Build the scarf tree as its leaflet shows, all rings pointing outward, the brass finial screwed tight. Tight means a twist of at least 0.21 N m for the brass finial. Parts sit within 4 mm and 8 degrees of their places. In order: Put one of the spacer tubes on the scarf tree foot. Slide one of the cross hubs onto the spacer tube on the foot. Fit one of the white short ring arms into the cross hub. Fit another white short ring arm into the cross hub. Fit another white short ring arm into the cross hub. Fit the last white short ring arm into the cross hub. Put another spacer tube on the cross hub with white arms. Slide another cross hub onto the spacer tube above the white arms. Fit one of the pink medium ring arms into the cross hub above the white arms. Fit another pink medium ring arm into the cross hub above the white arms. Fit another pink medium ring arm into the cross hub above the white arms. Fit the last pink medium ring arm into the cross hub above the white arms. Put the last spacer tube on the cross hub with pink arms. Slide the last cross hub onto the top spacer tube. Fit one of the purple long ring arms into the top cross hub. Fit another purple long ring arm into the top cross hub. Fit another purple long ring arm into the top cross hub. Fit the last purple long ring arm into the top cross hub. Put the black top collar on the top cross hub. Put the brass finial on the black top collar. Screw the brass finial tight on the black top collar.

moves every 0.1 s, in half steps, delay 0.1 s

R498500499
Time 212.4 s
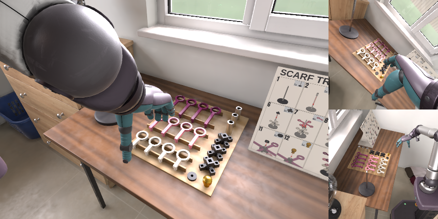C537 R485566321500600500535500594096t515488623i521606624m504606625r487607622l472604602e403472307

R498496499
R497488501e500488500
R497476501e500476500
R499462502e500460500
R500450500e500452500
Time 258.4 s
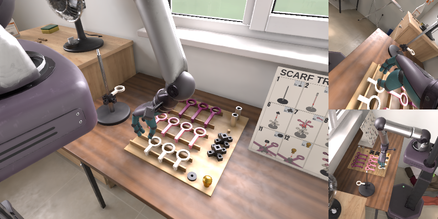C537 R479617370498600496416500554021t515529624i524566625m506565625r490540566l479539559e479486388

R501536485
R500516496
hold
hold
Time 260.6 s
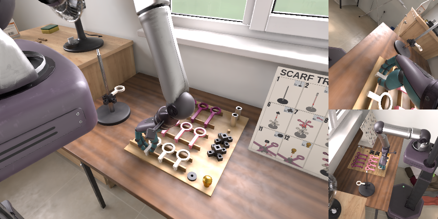C537 R480629368499600497416501554015t515531624i524561625m506561625r490540566l479539559e483498387

Rt500505500i500495500m500496501
Rt500506500i500495500m500496501
Rt500503499i500499500m500500499
Rt501509497i499497498m500498498r500500499l500500499
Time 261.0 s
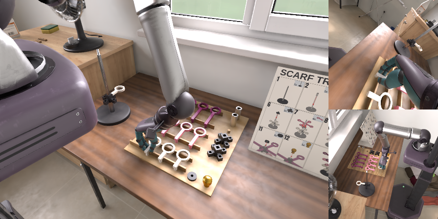C537 R480628368499600497416501554009t515533626i524557626m506557626r490540566l479539559e483498387

Rt501514495i498495498m500496497r500500497l500500497
Rt502516494i498493497m499494497
Rm499493497r500500497
Rt502514495i499492497r500500497l501501498
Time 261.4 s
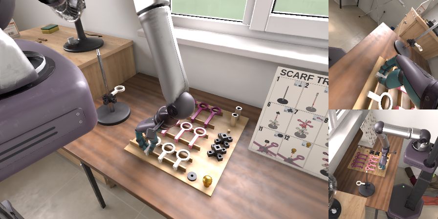C537 R480629368499600497416501554007t515535624i523557625m506558625r490540563l479540557e483498387

Rl501501498
Rr500500497l501501498
Rr500500497l500500498
hold
Rt501514496r500501497l500500498
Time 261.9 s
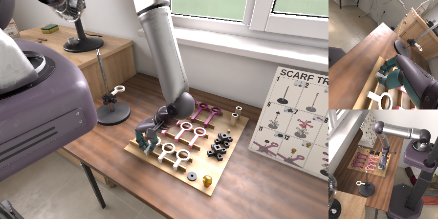C537 R480629368499600497416501554007t515535624i524557625m506558625r490540560l479541554e483498387

R499488497
R499468497
R495444509503508499500r500501499l500501499
R486428527506520497500
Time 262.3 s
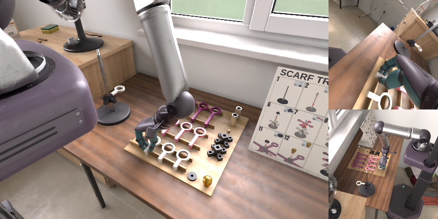C537 R480627368499600497416501554007t515535624i524557625m506558625r490541557l479541552e483497387

R470422550512540495500e480412494
R454420571515560492500r500501499e470406493
R442422585514576489500e454408494
R435426590513588489500e433408499
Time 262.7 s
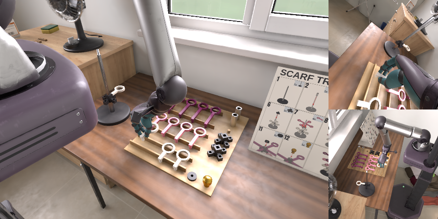C537 R476615375502600502428500569007t515535624i524557625m506558625r490541557l478542552e480483387

R431432586507592490500e411416503
R430440579501596494500e390422504
R427448571498596499500
R427458563496596503500
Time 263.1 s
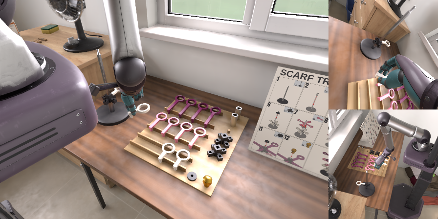C537 R465603391509600504472499596007t515535624i524557625m506558625r490542556l478542551e467468387

R425466553495596509500
R425474545497594514500
R426480538500594518500
R430486536502594519500
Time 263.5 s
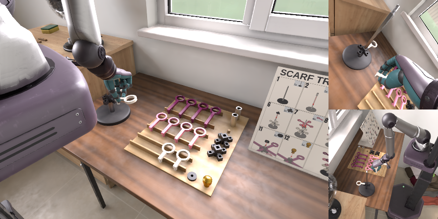C537 R453597400505600497527502596007t515535624i524557625m506558625r490542556l478542551e446458386

R433490533502594517500
R437492530506594514500
R442498529506594510500
R448502527506594505500e451516499
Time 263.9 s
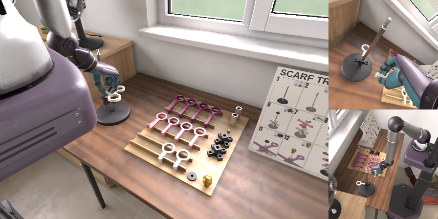C537 R442595406493600499573506568007t515535624i524557625m506558625r490542556l478542551e429454382

R456508524504594502500
R465514520501596498500
R474520516498596495500
R477524513494596495500
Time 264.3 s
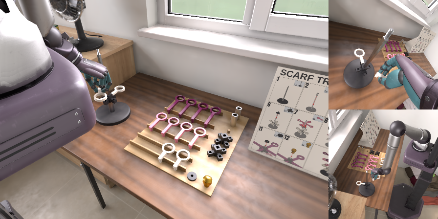C537 R434596412493600506598506520007t515535624i524557625m506558625r490542556l478542551e424458383

R483530516492588494500
R491540522493572496500
R501548528495550497500
R509548527496528500500
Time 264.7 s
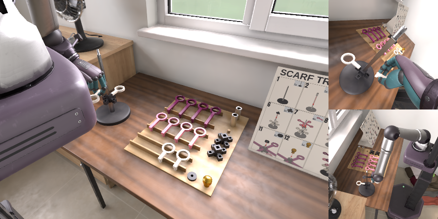C537 R431601415500600505595502469007t515535624i524557625m506558625r490542556l478542551e428469390

R510538521
R505522512e496526507
R503508504502500501500e492512503
hold
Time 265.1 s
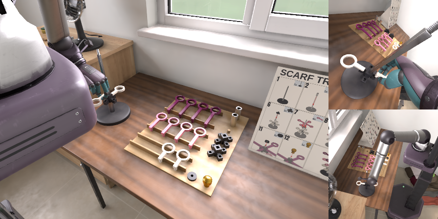C537 R432608419500600503590501457007t515535624i524557625m506558625r490542556l478542551e430478394

hold
hold
hold
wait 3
R499504497499506497500
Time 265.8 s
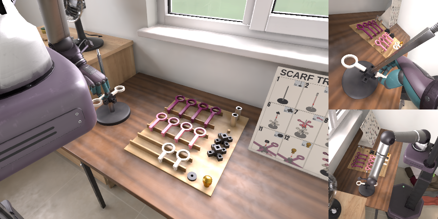C537 R432608419500600503590501457007t515535624i524557625m506558625r490542556l478542551e429478393

R496510498498510495500
R496516498498510495500
R498520499
R501520498
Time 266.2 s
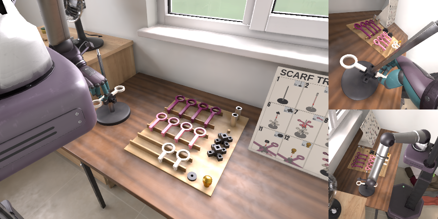C537 R432610419503600502588499453007t515535624i524557625m506558625r490542556l478542551e428481394

R502520496
R502514496
hold
hold
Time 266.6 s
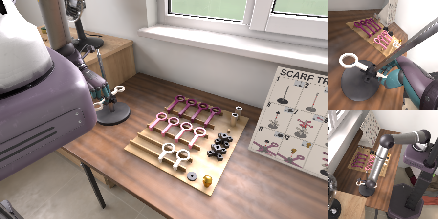C537 R432613419503600502588498453007t515535624i524557625m506558625r490542556l478542551e428484395

hold
R499498497t502511497i498494498m500495498r500501500
R499496497t501504499i499498499m500498499
Rt500499500i500501500m500501500r500499500
R499494497t500497500i501503500m500503500r500499500
